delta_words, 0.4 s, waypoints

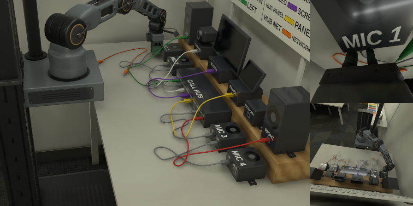R 38 856 1941, 0 100 0, 24 0 -97, 25. Base. Camera 889, 2 51 86, 100 -4 0

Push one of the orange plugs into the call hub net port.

R left 5 up 18 near 1 tipaway 0 B500500501
